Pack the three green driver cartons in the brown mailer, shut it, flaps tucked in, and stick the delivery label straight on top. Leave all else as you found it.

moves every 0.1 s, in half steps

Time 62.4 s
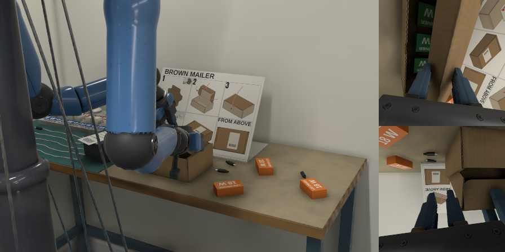C519 R504630589534542584406514531020e471579465 L482631618525587542545451575039e397583556

R507502502490490497500 L493536490531500481500
R505500504489490496500 L493536490531500481500
R505498504486488495500 L494528492525500486500
R507498502485486497500 L496514495
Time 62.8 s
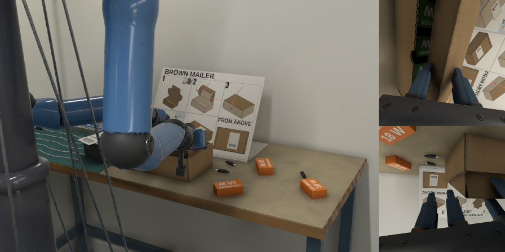C519 R505630589529549582404519522020e468579466 L480638616535572560537431562039e387584551

R510500503481482495500
R511500501474476492500 L500502500500500500500
R512496503468470492500
R515496503466466491500
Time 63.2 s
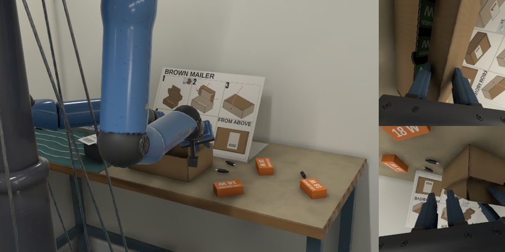C519 R507629589517563576403526501020e466581472 L480638616536571561537430561039e386584550

R517498502464464492500
R518498501463464491500
R514498499471474492500
R507498500485488497500
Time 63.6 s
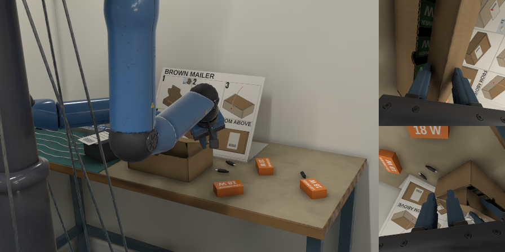C519 R511629590505579561409528470020e470583483 L480638616536571561537430561039e386584550

R502500499
hold
hold
hold
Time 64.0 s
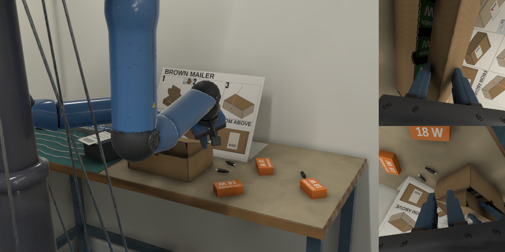C519 R511629589504581559409527469020e471583484 L480638616536571561537430561039e386584550

R504500505486488495508 L495500494479500511507
R509502511472474493500 L490496487458500524500
R511502514467470493500 L492494486449502529500
R511502514466470491500 L495494486449502529500
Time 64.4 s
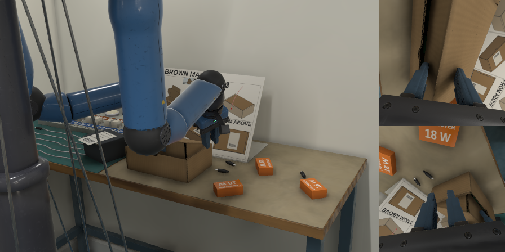C519 R513629591499591542418523448028e476584494 L478637614522590537547457577047e393583554

R511500514466468491500 L496496488449500529500
R511498511467468493500 L493504488452500529497
R512498509468470492500 L492516486461500525500
R510498510468470492500 L492528486471500518500
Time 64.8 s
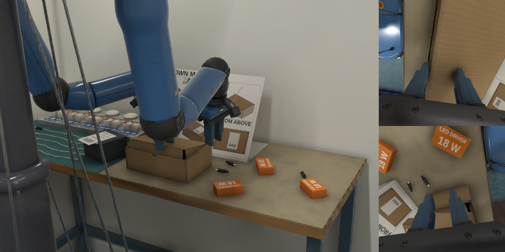C519 R515629594497598518434512425028e483582509 L477639611503600506552493585046e407580564

R511498511467470493500 L493534490482500509500
R511496511468472492500 L495532494491500504500
R505496506481482495500 L498518497
L499506498
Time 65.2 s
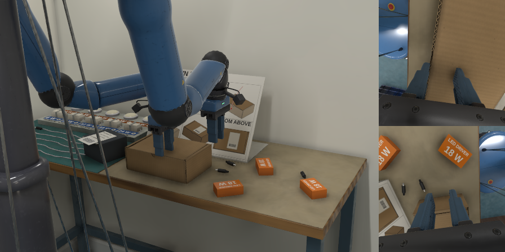C519 R517629596500600499448499414028e487579522 L477644610500600500552500585044e410578567

hold
R502500499
hold
hold
hold
